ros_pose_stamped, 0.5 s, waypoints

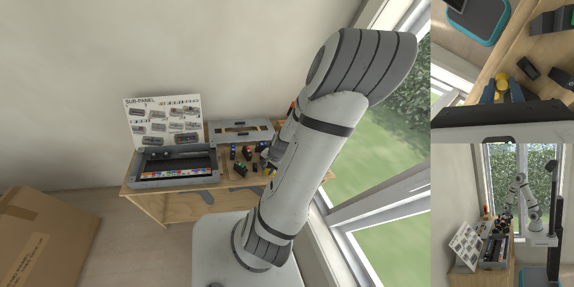R 356 -155 48, -1 0 -100, 80 60 0, 27. Base. Head -5 49. Camera 2 143 694, 65 -6 -76, -9 -100 0
pose: {position: {x: 0.3562, y: -0.1552, z: 0.0479}, orientation: {x: -0.449, y: -0.893, z: 0.001, w: 0.003}}
gripper: {position: 0.0270}
base: {forward: 0.0000, left: 0.0000, turn_left: 0.000}
head: {pan: -0.086, tilt: 0.856}

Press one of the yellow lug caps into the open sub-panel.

pose: {position: {x: 0.3732, y: -0.0911, z: 0.1306}, orientation: {x: -0.422, y: -0.907, z: 0.003, w: 0.005}}
gripper: {position: 0.0148}
base: {forward: 0.0001, left: 0.0000, turn_left: 0.000}
